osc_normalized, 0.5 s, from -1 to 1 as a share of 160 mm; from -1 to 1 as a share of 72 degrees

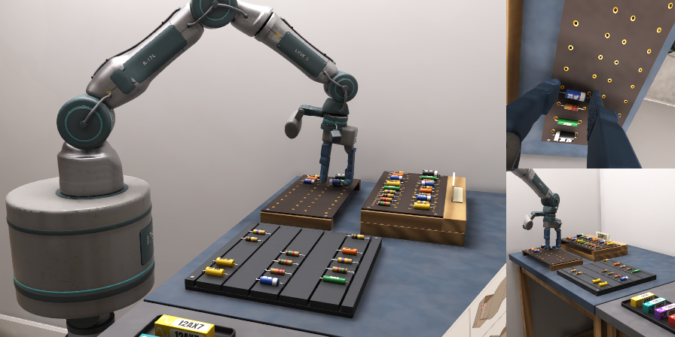R 632 94 40, -11 5 -99, -91 39 12, 50. Camera 392 -1283 394, 3 97 -23, 100 -3 -1

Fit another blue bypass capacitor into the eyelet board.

[0.007, 0.003, -0.061, 0.000, 0.000, 0.000, 0.03]
